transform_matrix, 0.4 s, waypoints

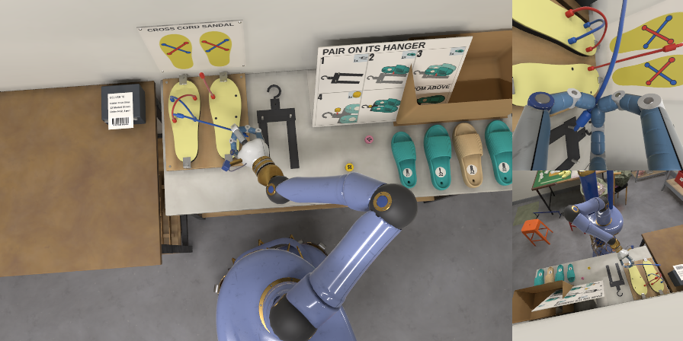R 577 -48 897, 89 17 -42, 41 -68 60, 3, tips 0 -12 133, 6 5 131, -7 5 131. Base. Camera 230 20 2160, 16 -6 -98, -37 -93 -1
matrix: 0.186 0.412 0.892 0.577 0.710 -0.684 0.168 -0.048 0.679 0.602 -0.419 0.897; gripper: 0.003; thumb: 0.000 -0.012 0.133; index: 0.006 0.005 0.131; middle: -0.007 0.005 0.131
base: 0.000 0.000 0.000

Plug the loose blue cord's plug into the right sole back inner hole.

matrix: 0.160 0.207 0.965 0.646 0.416 -0.901 0.124 0.002 0.895 0.382 -0.230 0.866; gripper: 0.000; thumb: 0.000 -0.006 0.129; index: 0.002 0.001 0.127; middle: -0.002 0.001 0.128
